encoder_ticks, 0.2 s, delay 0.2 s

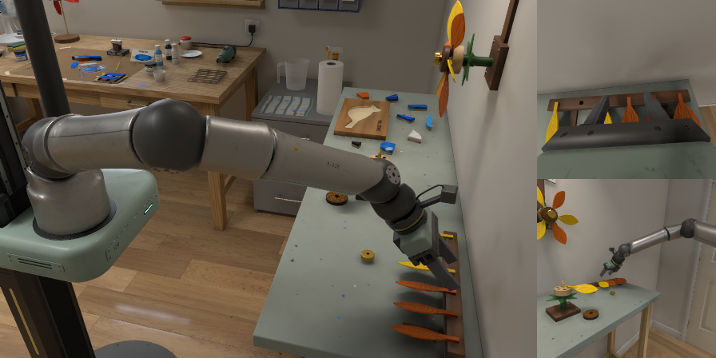R joints 29 66 58 83 -105 39 -109, 792 41 78, 67 -2 -74, -3 -100 0, 62. Torso joints 519. Camera 638 -639 658, -23 82 -53, 97 26 -1
2376,2802,2704,2993,859,2493,809,62,519

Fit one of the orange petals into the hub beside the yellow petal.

2375,2808,2701,2986,860,2490,808,62,519
